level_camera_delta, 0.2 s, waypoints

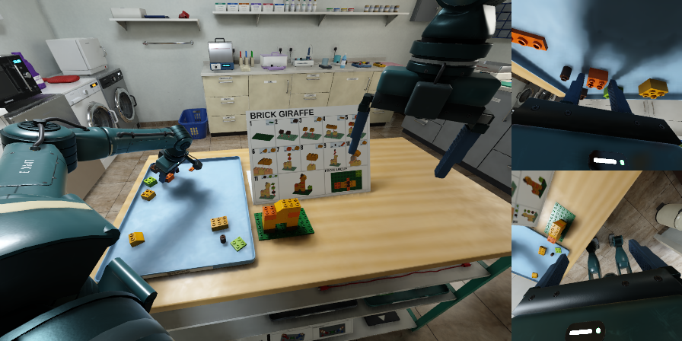R 218 167 265, 0 100 0, 84 0 -54, 110. L -331 457 590, -48 85 21, -38 1 -92, 43. Base. Camera 483, 0 59 81, 100 0 0

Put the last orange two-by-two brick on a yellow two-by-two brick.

R500500500 L500500500500500500460 B500500500
